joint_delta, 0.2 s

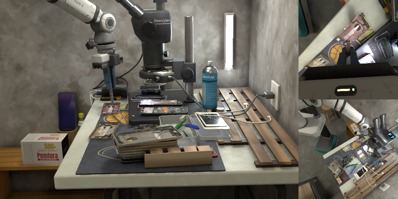R joints -91 63 59 -3 56 -97, 61 718 99, 4 5 -100, -16 99 4, 10. Torso joints 508. Camera 1230 -196 450, -70 66 -27, 69 72 -4

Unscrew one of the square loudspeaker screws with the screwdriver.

R500491505499504521491
